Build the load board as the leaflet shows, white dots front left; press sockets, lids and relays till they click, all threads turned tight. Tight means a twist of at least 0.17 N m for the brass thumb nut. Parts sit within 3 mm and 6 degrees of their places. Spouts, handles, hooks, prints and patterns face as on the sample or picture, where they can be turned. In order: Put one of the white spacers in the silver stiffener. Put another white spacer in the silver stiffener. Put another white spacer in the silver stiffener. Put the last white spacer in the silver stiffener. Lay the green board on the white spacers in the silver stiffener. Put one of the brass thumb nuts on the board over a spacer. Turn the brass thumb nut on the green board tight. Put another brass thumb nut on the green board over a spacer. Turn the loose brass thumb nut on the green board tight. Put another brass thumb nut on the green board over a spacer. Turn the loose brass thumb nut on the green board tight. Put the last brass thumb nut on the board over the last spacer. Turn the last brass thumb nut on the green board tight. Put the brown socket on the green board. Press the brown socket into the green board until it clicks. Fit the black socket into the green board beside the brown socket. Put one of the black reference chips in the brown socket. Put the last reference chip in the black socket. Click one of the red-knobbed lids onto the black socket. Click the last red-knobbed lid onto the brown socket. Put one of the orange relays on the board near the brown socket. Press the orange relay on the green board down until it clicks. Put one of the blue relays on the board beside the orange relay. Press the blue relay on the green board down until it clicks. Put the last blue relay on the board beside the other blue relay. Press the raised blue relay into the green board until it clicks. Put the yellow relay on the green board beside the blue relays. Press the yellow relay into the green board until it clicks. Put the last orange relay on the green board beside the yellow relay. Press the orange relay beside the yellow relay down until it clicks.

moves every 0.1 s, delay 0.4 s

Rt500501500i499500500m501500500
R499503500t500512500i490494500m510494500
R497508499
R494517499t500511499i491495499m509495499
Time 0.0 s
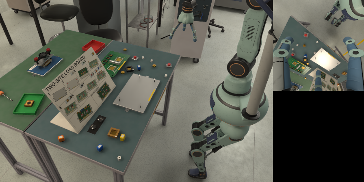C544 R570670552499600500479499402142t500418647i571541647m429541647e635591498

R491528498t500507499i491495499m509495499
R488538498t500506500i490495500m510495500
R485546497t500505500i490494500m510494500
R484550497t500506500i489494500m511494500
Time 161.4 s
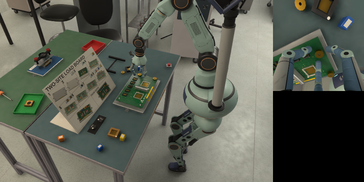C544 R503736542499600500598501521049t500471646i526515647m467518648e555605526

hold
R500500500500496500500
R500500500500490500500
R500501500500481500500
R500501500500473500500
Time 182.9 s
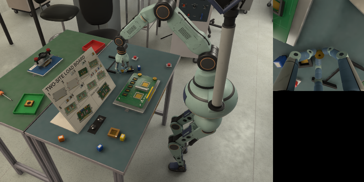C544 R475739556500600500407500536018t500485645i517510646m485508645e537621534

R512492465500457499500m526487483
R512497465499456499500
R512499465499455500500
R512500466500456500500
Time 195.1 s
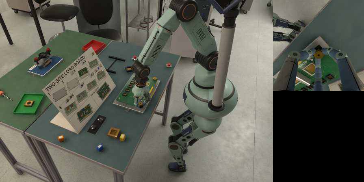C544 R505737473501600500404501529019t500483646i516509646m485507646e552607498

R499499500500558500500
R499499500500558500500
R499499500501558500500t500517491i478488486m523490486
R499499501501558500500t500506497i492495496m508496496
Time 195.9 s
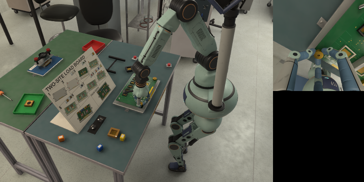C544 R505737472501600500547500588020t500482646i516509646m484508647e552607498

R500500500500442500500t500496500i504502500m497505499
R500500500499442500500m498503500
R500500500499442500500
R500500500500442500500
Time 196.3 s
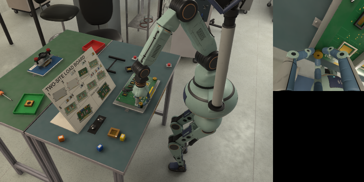C544 R504737473501600500510500600031t500476646i520511647m479510646e552607498

R500500500500442500500
R500500500500442500500
R500500500500442500500
R500500500500442500500
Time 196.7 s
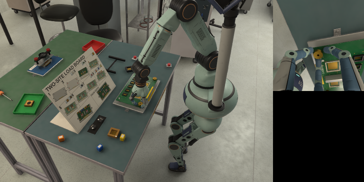C544 R504737473500600500438500578034t500475646i522512647m478513647e552607498

R500500500500443500500
R500500500500442499500
R500500500500442499500
R500500500499443500500
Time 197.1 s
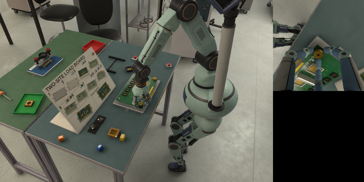C544 R504737473500600500400500502034t500475646i522512647m478513647e552607498

R500499500499442500500
R500499500500443500500
R500500500500443500500
R500500500500443500500
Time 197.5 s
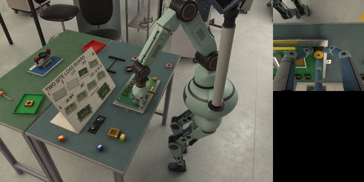C544 R504737472501600499435500424034t500475646i522512647m478513647e552607498

R500500500500442500500
R500500500500443500500
R500500500500443500500
R500500500500442500500
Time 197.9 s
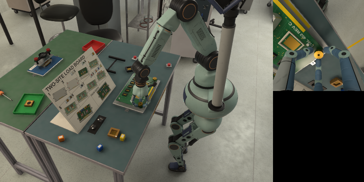C544 R504737473501600500517499401034t500475646i522512647m478513647e552607498

R500500500499441500500t500504500i495498500m505498500
R500500500499442500500
R500500500500447500500t500504500m505497500
R500500500500467500500t500504500i495497500m505497500
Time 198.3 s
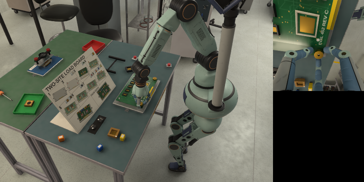C544 R504737473501600500586499450034t500475646i522512647m478513647e552607498

Rt500504500i496497500m500499500
Rt500504501i500499500
R500500500500500500500t500504498i494496496m508496496
Rt500512494i483490490m520490490
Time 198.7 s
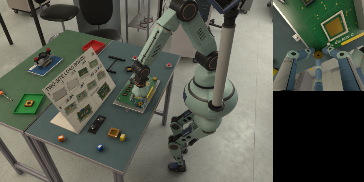C544 R504737472501600500598499520024t500480646i517510647m482510647e552607498

R500500500500504500500t500516491i478487486m524487486
R500500500500524501500i479488487
R500500500500546501500i479488487
R500499501500556500500t500516491i477487485m524487485
R500499501500557499500t500519490i474486483m526486483
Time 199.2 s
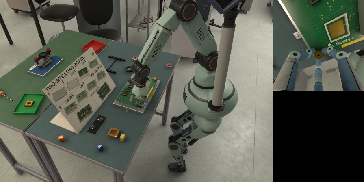C544 R504737472501600500598499520020t500482646i515509646m483509646e552607498

R500499500500557500500t500521488i472485480m528485480
R500499500501557500500i471484480
R500499500500558500500m528485481
R500499500500559500500
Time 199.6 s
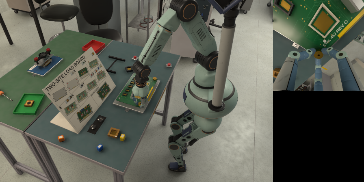C544 R504737472500600500589500454020t500483646i516509646m484509646e552607498

R500499500500558500500
R500499500500557500500
R500499500500557500500
R500499500500557500500
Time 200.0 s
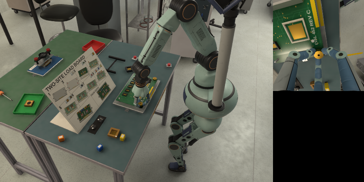C544 R504737472500600500510500400019t500483646i516509646m485508646e552607498

R500499500500557500500
R500499500500558500500i471485480m528487482
R500499500500558500500
R499499500500558500500
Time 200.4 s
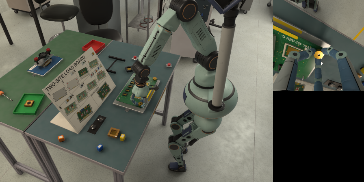C544 R504737473500600500439500421019t500483646i516508646m485508646e552607498

R499499500500558500500
R499499500500557500500
R499499500500558500500
R499499500500557500500
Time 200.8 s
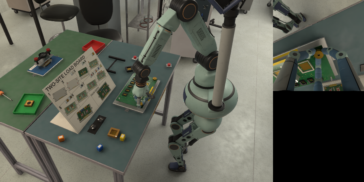C544 R505737473500600500400500497019t500483646i516508646m485508646e552607498

R499499500500557500500
R499499500500558500500
R499499500500558500500
R499499501500557500500t500516491i477489486m522490487
